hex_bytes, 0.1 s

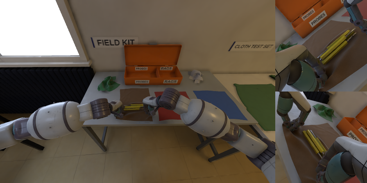R 76 586 382, 3 100 -5, -55 5 83, 0, tips 20 49 153, 30 65 155, 6 65 154. L -134 608 375, 0 100 -2, -17 -2 -98, 0, tips 21 -57 150, 33 -65 153, 6 -64 151. Base. Head 0 45. Camera 1447, 0 71 71, 100 0 0

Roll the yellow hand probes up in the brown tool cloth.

7FE7EC7FE7F380186FFCF800800800800800800800800800800800800800800800FFF800800800800800800800800800800800800800800
